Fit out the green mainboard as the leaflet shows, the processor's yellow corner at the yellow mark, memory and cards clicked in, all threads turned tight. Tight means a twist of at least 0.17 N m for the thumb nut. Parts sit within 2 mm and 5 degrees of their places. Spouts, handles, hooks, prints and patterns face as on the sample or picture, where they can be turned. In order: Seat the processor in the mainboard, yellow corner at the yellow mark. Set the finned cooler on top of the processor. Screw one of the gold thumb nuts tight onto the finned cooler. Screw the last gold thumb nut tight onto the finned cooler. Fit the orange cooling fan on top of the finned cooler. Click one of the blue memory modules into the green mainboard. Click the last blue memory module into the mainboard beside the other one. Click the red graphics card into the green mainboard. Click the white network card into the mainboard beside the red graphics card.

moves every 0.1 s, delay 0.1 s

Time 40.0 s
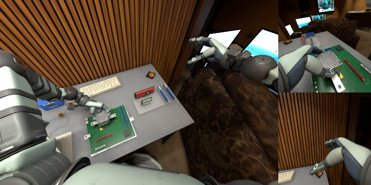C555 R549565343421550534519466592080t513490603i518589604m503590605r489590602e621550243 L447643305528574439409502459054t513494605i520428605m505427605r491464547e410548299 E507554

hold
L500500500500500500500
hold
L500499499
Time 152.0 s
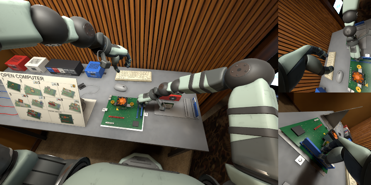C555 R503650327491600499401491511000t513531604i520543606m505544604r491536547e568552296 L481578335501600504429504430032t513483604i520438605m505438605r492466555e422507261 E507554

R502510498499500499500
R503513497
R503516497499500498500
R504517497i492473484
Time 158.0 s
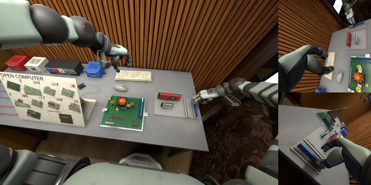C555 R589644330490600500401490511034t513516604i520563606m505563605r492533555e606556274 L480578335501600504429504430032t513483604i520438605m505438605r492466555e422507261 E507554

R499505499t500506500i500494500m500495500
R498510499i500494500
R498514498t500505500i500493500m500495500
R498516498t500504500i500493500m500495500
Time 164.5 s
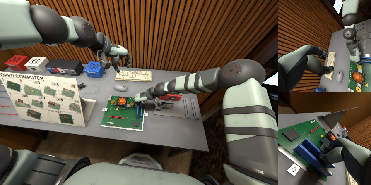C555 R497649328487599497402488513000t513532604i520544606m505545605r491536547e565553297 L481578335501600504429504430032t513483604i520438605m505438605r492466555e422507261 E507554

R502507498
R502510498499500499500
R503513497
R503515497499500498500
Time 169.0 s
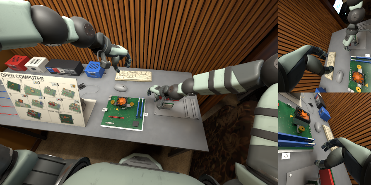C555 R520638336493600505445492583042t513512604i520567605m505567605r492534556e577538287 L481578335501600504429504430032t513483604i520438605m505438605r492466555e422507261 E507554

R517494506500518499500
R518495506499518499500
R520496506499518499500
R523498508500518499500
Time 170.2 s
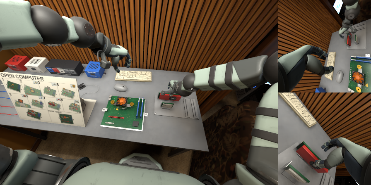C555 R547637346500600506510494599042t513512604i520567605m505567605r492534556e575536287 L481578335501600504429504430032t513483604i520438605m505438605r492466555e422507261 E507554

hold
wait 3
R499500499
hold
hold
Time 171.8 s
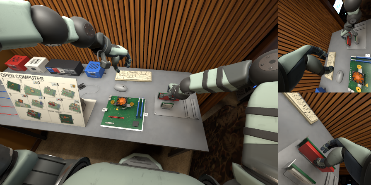C555 R547646347500600506511494599023t513521605i520556606m505557605r492534556e573542291 L481578335501600504429504430032t513483604i520438605m505438605r492466555e422507261 E507554

R500503499t499504500i500494500m500495500
Rt499504500i500494500m500495500
Rt500505500i500494500m500495500
Rt500500499i500499500m500495500
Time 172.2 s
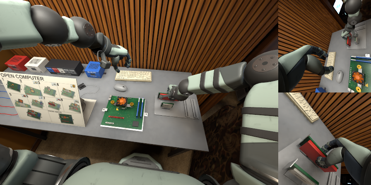C555 R547648347501600506512494599014t512524605i520550606m505551606r492534556e573543291 L481578335501600504429504430032t513483604i520438605m505438605r492466555e422507261 E507554

Rt501508498i499495498m500497498
Rt502523491i498488495m499491495r500500498
Rt504536483i497482492m499486491
Rt505538480i496481491m499484491r500500497
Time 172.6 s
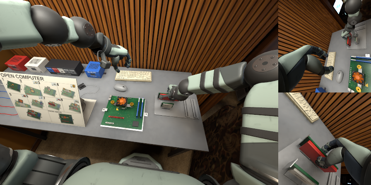C555 R547648347501600505512494599011t513525604i521548606m505549605r492534555e572543291 L481578335501600504429504430032t513483604i520438605m505438605r492466555e422507261 E507554

Ri494481491m498483491
R499496499r500500498
R500493499i495480490m500483490r500500498
R500486499r500500498
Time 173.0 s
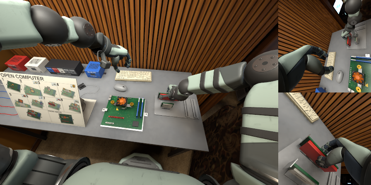C555 R547647347501600506512494599010t512526604i521548606m504549605r492534552e572542291 L481578335501600504429504430032t513483604i520438605m505438605r492466555e422507261 E507554

R500477499
R500466499r500500498e506481486
R500459499
R500458498
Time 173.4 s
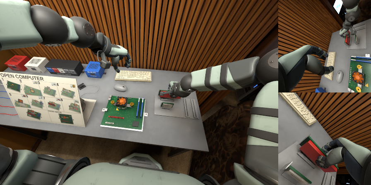C555 R547635347500600506512494599010t512526604i519548606m505549605r492534550e575533285 L481578335501600504429504430032t513483604i520438605m505438605r492466555e422507261 E507554

R500461498r500501498
R500471499
R500481500
R500491500
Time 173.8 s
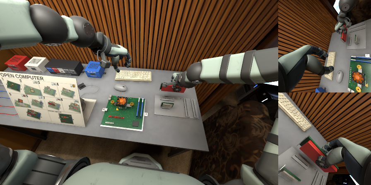C555 R547621347500600506512494599010t512526604i519548606m505549605r492535547e575526279 L481578335501600504429504430032t513483604i520438605m505438605r492466555e422507261 E507554

Rr500501499
hold
hold
hold
B497505496
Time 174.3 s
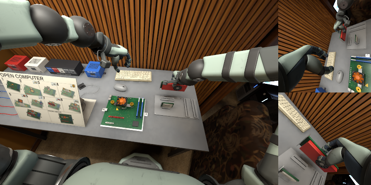C555 R547620347500600506512494599010t512526604i519548606m505549605r492536546e575525278 L481578335501600504429504430032t513483604i520438605m505438605r492466555e422507261 E507554

B493514490
B487524484
B483533478
B479541473
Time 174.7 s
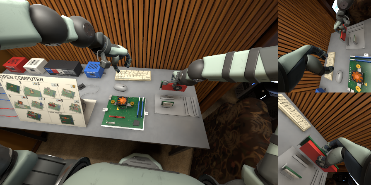C555 R546620346500600505512495599010t512526604i519548606m505549605r492536546e571525276 L480578334501600504429503430032t513483604i520438605m505438605r492466555e418507259 E507554

B475548468
B473553464
B472557462
R500499499 B471559461
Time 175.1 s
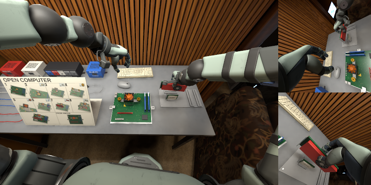C555 R546620347500600506512494599010t512526604i519548606m505549605r492536546e572525276 L480578335501600504429504430032t513483604i520438605m505438605r492466555e419507261 E507554

B471558461
B472557462
B473553464
B475548467
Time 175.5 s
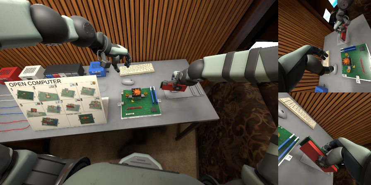C555 R547620347501600506512494599010t512526604i519548606m505549605r492536546e573525277 L481578335501600504429504430032t513483604i520438605m505438605r492466555e420507261 E507554

B479541472
B483534477
B487525483
B491516489
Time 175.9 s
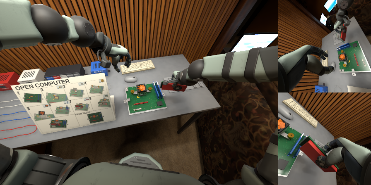C555 R547620347501600506512494599010t512526604i519548606m505549605r492536546e575526278 L481578335501600504429504430032t513483604i520438605m505438605r492466555e422507262 E507554

hold
hold
hold
hold
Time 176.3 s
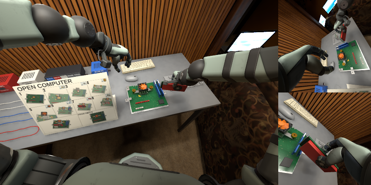C555 R547620347500600506512494599010t512526604i519548606m505549605r492536546e576525279 L481578335501600504429504430032t513483604i520438605m505438605r492466555e422507261 E507554

hold
hold
R494500497500499500500
R489503497500497500500
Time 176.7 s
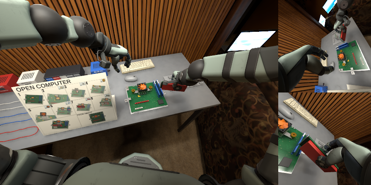C555 R547620347501600506512494599010t512526604i519548606m505549605r492536546e575525279 L481578335501600504429504430032t513483604i520438605m505438605r492466555e422507261 E507554

R479507495500495500500
R470509493500493500500
R460512491500491500500
R454515489500490500500
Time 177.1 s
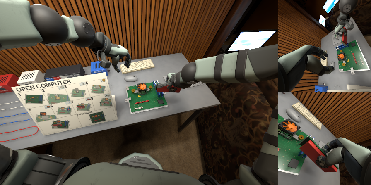C555 R536623345500600505503495600010t512526604i519548606m505549605r492536546e568527282 L480578335501600504429504430032t513483604i520438605m505438605r492466555e422507261 E507554

R452516489501489500500
R453517490500489500500
R457518491500490500500
R461519491500491500500
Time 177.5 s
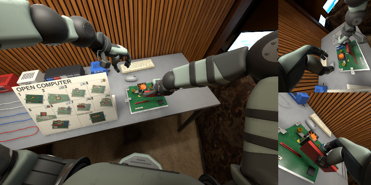C555 R515631340499600505487495599009t512526604i519548606m505549605r492536546e555532288 L481578335501600504429504430032t513483604i520438605m505438605r492466555e422507261 E507554

R470517492500493500500
R479514494501495500500
R490510497
R497506499500499501500
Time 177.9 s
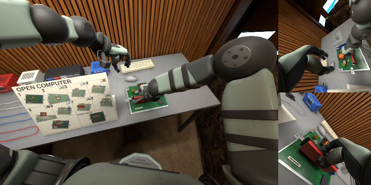C555 R503639338499600506477494597009t512526604i519548606m505549605r492536546e547537291 L481578335501600504429504430032t513483604i520438605m505438605r492466555e422507261 E507554

hold
hold
hold
hold
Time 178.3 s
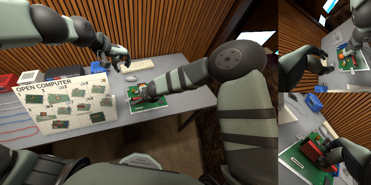C555 R503640338498600505477494597009t512526604i519548606m505549605r492536546e547538292 L481578335501600504429504430032t513483604i520438605m505438605r492466555e422507261 E507554

hold
hold
R502499499
hold
R502499498
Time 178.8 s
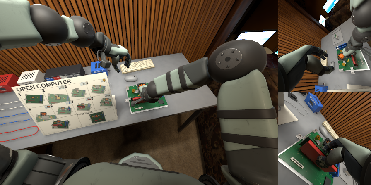C555 R503640338498600505477494597009t512526604i519548606m505549605r492536546e548538292 L481578335501600504429504430032t513483604i520438605m505438605r492466555e422507261 E507554

hold
hold
hold
R500500500
R501502500
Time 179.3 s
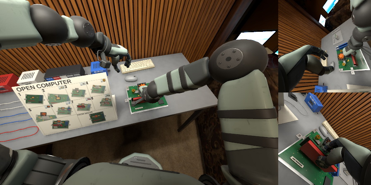C555 R503640338498600506477494597009t512526604i519548606m505549605r492536546e548538292 L481578335501600504429504430032t513483604i520438605m505438605r492466555e422507261 E507554

R501503499500500499500
R501504499
R501504499499501500500
R501502498
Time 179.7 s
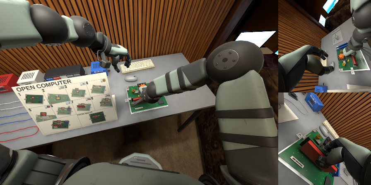C555 R503642338499600505477495597009t512526604i519548606m505549605r492536546e547539293 L481578335501600504429504430032t513483604i520438605m505438605r492466555e422507261 E507554

R501501498500500500500
hold
hold
R501499499
R501497499e504501501
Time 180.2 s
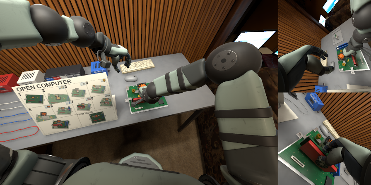C555 R503642338499600505477495597009t512526604i519548605m505549605r492536546e547539293 L481578335501600504429504430032t513483604i520438605m505438605r492466555e422507261 E507554

hold
R501499499
R501500499
R500502499
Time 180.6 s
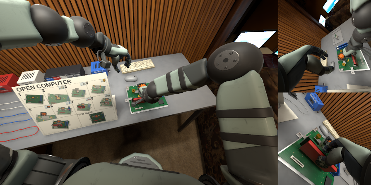C555 R504642338499600505477495597009t512526604i519548605m505549605r492536546e548540293 L481578335501600504429504430032t513483604i520438605m505438605r492466555e422507261 E507554

hold
hold
hold
R501503498
R501506498
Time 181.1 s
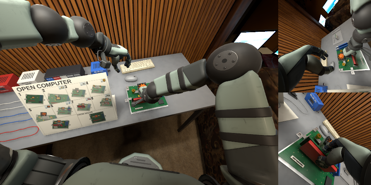C555 R503642338499600505477495597009t512526604i519548605m505549605r492536546e548540293 L481578335501600504429504430032t513483604i520438605m505438605r492466555e422507261 E507554

R501509497499500500500
R501512497
R500514497
R500515496498500499500
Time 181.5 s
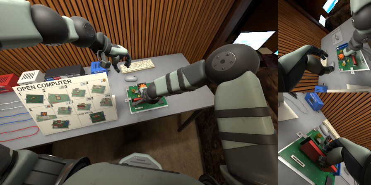C555 R504644339499600505478494597009t511526604i519548605m505548604r492536546e548541295 L481578335501600504429504430032t513483604i520438605m505438605r492466555e422507262 E507554

R500514496
hold
hold
hold
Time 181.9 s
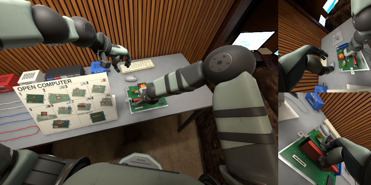C555 R503645339499600505478495597009t511526604i519548605m505548604r492536546e547542295 L481578336501600504429504430032t513483604i520438605m505438605r492466555e422507263 E507554

R501504499
R500497501500500500500
R499497502
hold
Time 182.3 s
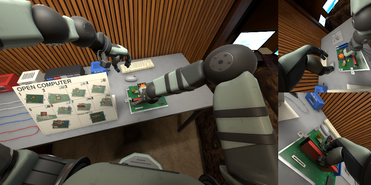C555 R503644338499600504478496597010t512526604i519548605m505548604r492536546e547541293 L481578335501600504429504430032t513483604i520438605m505438605r492466555e422507261 E507554

R500497498501500500500
hold
hold
R500497499
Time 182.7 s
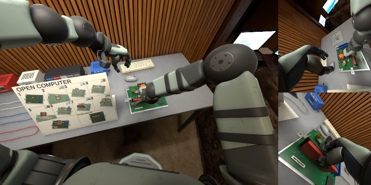C555 R503644338499600505478495597010t512526604i519548605m505548605r492536546e547541293 L481578335501600504429504430032t513483604i520438605m505438605r492466555e422507261 E507554

R501497497500500500500
hold
hold
hold
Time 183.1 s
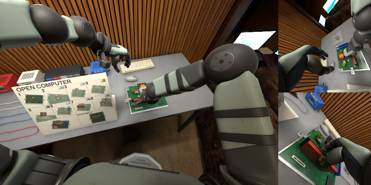C555 R503644337500600504478496597010t512526604i519548605m505548605r492536546e547541293 L481578335501600504429504430032t513483604i520438605m505438605r492466555e422507260 E507554

R500498499t503520493i499490496m499491496
R500499499t499500500i500499500m500499500
Rt500499500i500501500m500501500
hold
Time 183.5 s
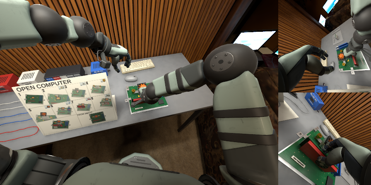C555 R503644338499600505478495597013t511523605i519549606m505550605r492536546e547541293 L481578335501600504429504430032t513483604i520438605m505438605r492466555e422507261 E507554

R501495499t500500499i499501499m500501499
R501490499
R501483498t501497500i500505500m500505500
R501479498t501495500i501507500m500507500r500499504
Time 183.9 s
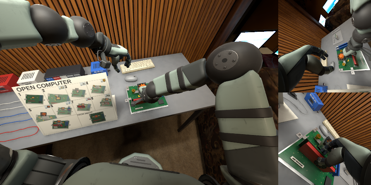C555 R503639338499600505478495597016t511522604i519551605m505552605r492536546e548538292 L481578335501600504429504430032t513483604i520438605m505438605r492466555e422507261 E507554

R501482498t501497500r500498505
R501487498t501500500r500498506
R501493499r500499505
hold
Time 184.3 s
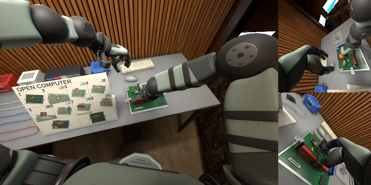C555 R503634338499600505478495597024t513520604i519557605m505557605r492534553e549534290 L481578335501600504429504430032t513483604i520438605m505438605r492466555e422507261 E507554

Rr500500502
hold
R501499499t500498500i500503500m500503500r500500501
R505497502t500494500i500506500m500506500
R511496506t500495500
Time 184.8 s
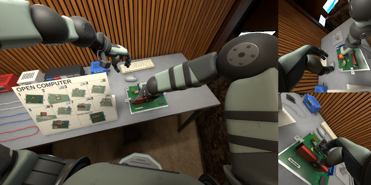C555 R503634338499600505478495597027t513520604i520559605m505559605r492534555e550533289 L481578335501600504429504430032t513483604i520438605m505438605r492466555e422507261 E507554

R521495512
R530495517501500500500
R538497522502500500500
R543499525502500501500
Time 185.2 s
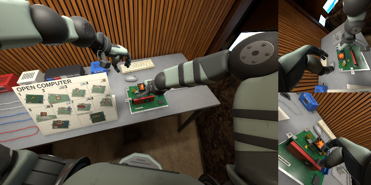C555 R514632345500600506478494597035t513516604i520563605m505563605r492534555e559533289 L481578335501600504429504430032t513483604i520438605m505438605r492466555e422507261 E507554

R545503527503500501500
R545505527504500501500e533517502
R545506527504500501500
R546506527504499501500
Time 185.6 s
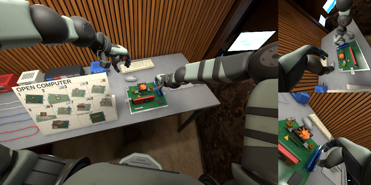C555 R533633357498599510478490597035t513515604i520563605m505563605r492534555e573539289 L481578335501600504429504430032t513483604i520438605m505438605r492466555e422507261 E507554

R545507527504499501500
R545507527504500501500
R544506527504500501500
R543506527504500501500
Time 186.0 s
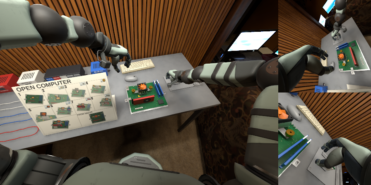C555 R553637370497599516477484596035t513515604i520563605m505563605r492534555e582547289 L480578335501600504429504430032t513483604i520438605m505438605r492466555e422507261 E507554

R539505524503500501500
R533504519503500501500
R523503513
R514501508502500500500
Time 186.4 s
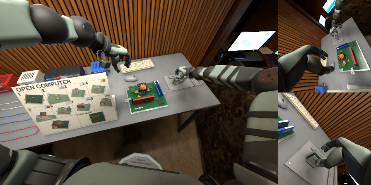C555 R569639380495598520477480595035t513515604i520563605m505563605r492534555e586556290 L480578335501600504429504430032t513483604i520438605m505438605r492466555e422507261 E507554

R505499503
hold
R499499499
hold
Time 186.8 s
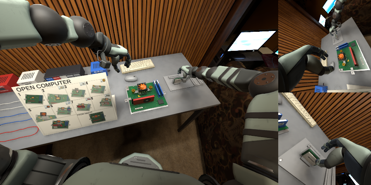C555 R571640382495598521477478595035t513515604i520563605m505563605r492534555e586557291 L480578335501600504429504430032t513483604i520438605m505438605r492466555e422507261 E507554

Rt500501500i500499500
R500502500t500505500i500496500m500496500
R499505500
R498509501t500504500i500496500
R498514502t500503500i500496500m500496500
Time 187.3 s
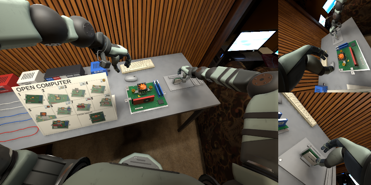C555 R571641382495598521477478595028t513520604i519560605m505560605r492534555e585559292 L480578335501600504429504430032t513483604i520438605m505438605r492466555e422507261 E507554

R499516503t500503500i500496500
R499515502t500503500i500496500m500496500
R499511501t500504500i500496500m500496500
R499506501t500504500i500496500
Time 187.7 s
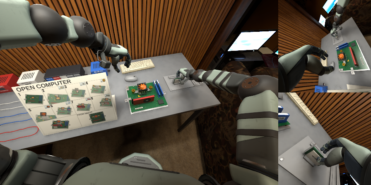C555 R570649384495598521477479595020t513523604i520555605m505556605r492534555e584565293 L480578335501600504429504430032t513483604i520438605m505438605r492466555e422507261 E507554

R499502499i500496500m500496500
R500500499t500504500i500496500m500496500
Rt500504500i500496500
Rt500504500i500496500m500496500
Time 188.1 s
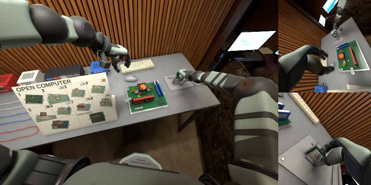C555 R570650384495598521477478595010t513527604i520550605m505551605r492534555e584566294 L480578335501600504429504430032t513483604i520438605m505438605r492466555e422507261 E507554

Rt500504500i500495500m500496500
Rt500499500i500497500m500496500
Ri500501500m500496501
Rt501511497i499495498m500497499
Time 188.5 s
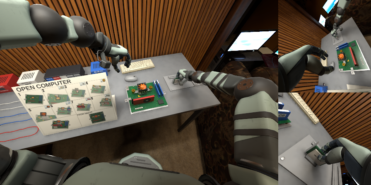C555 R570650384495598521477478595006t513528605i520547606m505547605r492534555e584566294 L480578335501600504429504430032t513483604i520438605m505438605r492466555e422507261 E507554

Rt504531485i497485493m499489493r500500498
Rt507544470i495477487m499481486
Rt508545465i494475485m499478484r500500497
R498498499i493474485
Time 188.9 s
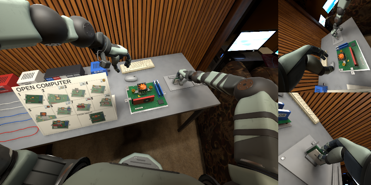C555 R570650384495598521477479595001t513532604i520546605m504546605r492534554e584566294 L480578335501600504429504430032t513483604i520438605m505438605r492466555e422507261 E507554

Rt508543466i493474484r500500498
Rt508542467r500500498
R500499499m498477484r500500498
hold
